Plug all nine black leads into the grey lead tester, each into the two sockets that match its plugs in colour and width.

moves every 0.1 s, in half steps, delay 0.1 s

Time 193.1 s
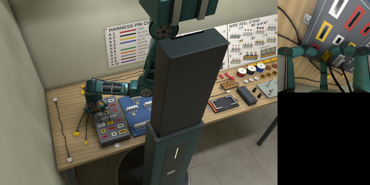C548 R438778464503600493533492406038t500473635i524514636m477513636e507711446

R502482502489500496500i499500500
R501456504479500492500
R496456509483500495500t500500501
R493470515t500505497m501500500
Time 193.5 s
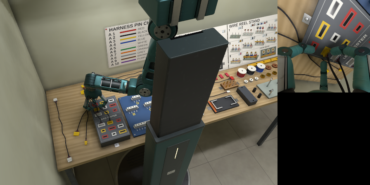C548 R438772464506599484533483407042t500467640i524514637m476514637e506711447

R491478527t500506497
R487480538
R484480544t500502499
R483480546
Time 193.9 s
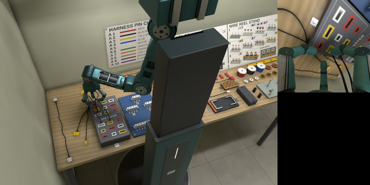C548 R436767471506598483533481407037t500473637i523514637m477513637e503711449

R483480546
R486482542
R491488527
hold
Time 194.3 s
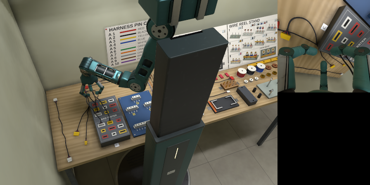C548 R433763480507598482533481407037t500473637i523514637m477513637e497709453

hold
hold
R500500500
R496498501t500497500i502501500m497502500
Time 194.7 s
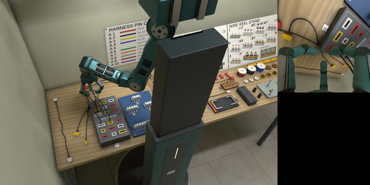C548 R433763481507598483533482407037t500473637i523514637m477513637e497709453

R473494501508498501500
R447488502518494503500i502501500
R420478504529490507500
R400470500537488511500
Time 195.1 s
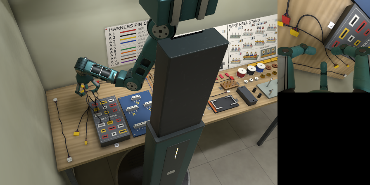C548 R425761482505600492536490407042t500471637i525515637m474515637e493708453

R394460489541484512500
R401452476541482512500
R417444454541480512500
R434440439539478511500
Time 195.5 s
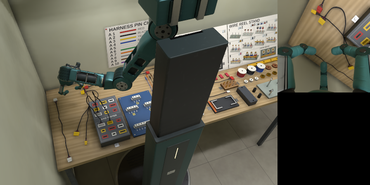C548 R403752479497598522546521414043t500471637i526515637m474515637e480703449

R454446439531482508500
R474460451521488506500
R487478473511494504500
hold
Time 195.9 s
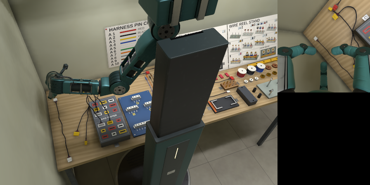C548 R393741468488590541554541427043t500471637i526515637m474515637e475700440

R500500502
hold
hold
hold
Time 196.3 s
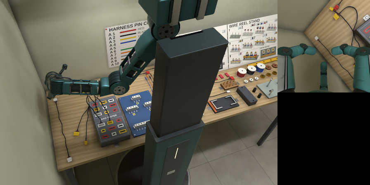C548 R393741468488590541554541427043t500471637i526515637m474515637e475700439

R502500500
hold
hold
hold
R500504500
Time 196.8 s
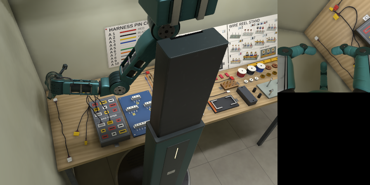C548 R393741468488590541554541427043t500471637i526515637m474515637e475700439

R500518500e500518500
R500534500e500536500
R502546500e500544500
R500552500e500542500
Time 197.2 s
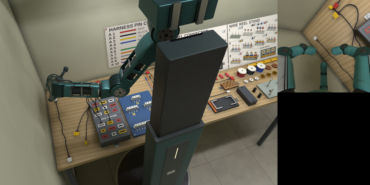C548 R393746468488590541554541427043t500471637i526515637m474515637e475704440

R500548500e500542500
R500538500e500542500
R500528500e500542500
hold
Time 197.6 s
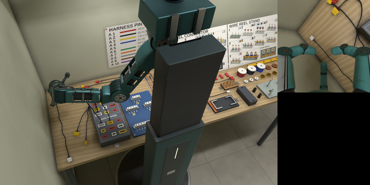C548 R393756468488590541554541427043t500471637i526515637m474515637e475713439

hold
hold
hold
hold
R506494479502500500500
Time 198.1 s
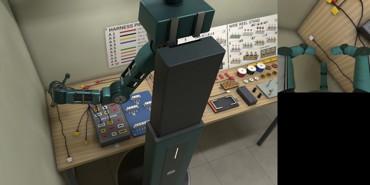C548 R393757468488590541554541427043t500471637i526515637m474515637e475716439

R511488451504504503500
R518486426503508505500
R527488409501514506500
R537502407495526507500
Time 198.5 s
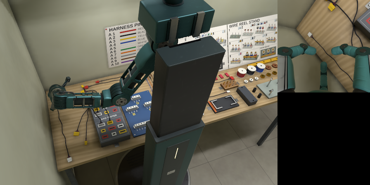C548 R395755458487589543551543426043t500471637i526515637m474515637e476716435

R544520415487536506500
R542536424481544505500
R539548434477548504500
R535560443475550504500
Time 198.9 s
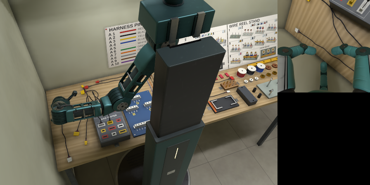C548 R404759439492592539529539413043t500471637i526515637m474515637e475714427

R531566453475548502500
R522554467480534500500
R511536484486520499500
R505520495
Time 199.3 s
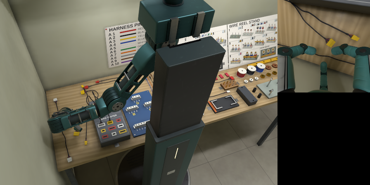C548 R411772428500597524498524403043t500471637i526515637m474515637e470709424

R502506498496502499500
hold
hold
R508528512
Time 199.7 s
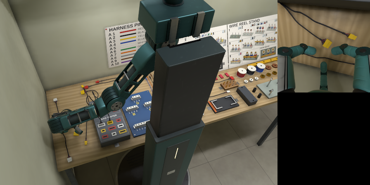C548 R412774427502598520494520402043t500471637i526515637m474515637e469709424

R514554523
R514556523
R509544516502498502500
R505528507
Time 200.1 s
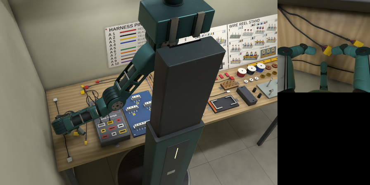C548 R414783431502598520494521402043t500471637i526515637m474515637e470710425

R502514500500500500500
R500506500
R500506502
hold
